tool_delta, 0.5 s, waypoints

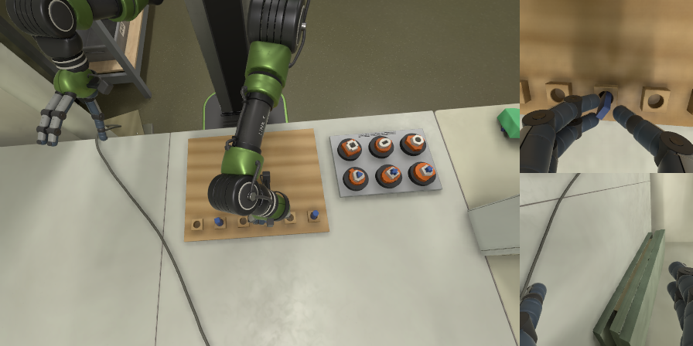R -436 487 282, -15 53 -84, -10 -85 -52, 126, tips 0 -75 146, 12 74 147, -12 74 147. L -18 679 132, -7 100 0, 100 7 1, 14, tips 0 16 146, 12 -15 147, -12 -15 147. Base. Camera 742, -5 93 35, 100 6 0

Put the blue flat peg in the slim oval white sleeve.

R500500500i500500500m500500500 L500500499500500500486t500490500i500510500m500511499 B500500500
